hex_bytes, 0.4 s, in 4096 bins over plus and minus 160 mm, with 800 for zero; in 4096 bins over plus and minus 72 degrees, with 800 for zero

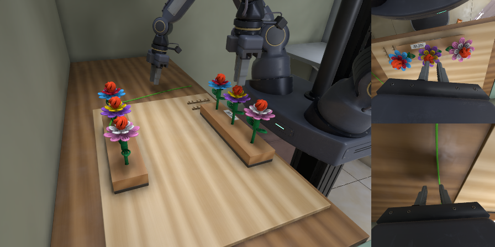R -130 374 959, -19 97 -12, 54 0 -84, 30. L 153 227 605, 0 100 0, 12 0 -99, 19. Base. Camera 432, 1 53 85, 100 -2 0

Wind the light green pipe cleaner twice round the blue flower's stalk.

800800800800800800B9A68BC2B7E5802802768BA2800800800
